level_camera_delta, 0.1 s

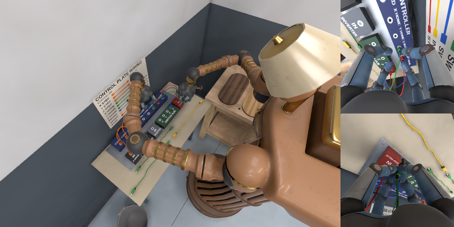R 87 1092 829, -21 98 -3, -60 -15 -78, 9, tips 0 -14 178, 14 0 178, 0 15 178, -15 0 177. L -188 1021 754, 8 99 11, -99 6 14, 43, tips 0 31 179, 31 0 179, 0 -31 179, -31 0 179. Base. Camera 1221, -1 84 54, 100 1 0

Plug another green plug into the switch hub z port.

R492501488500509500491t500521486i468500477m500468478r529500480 L492464462500497499501t500499500i500500500m500500500r500500500 B500500500
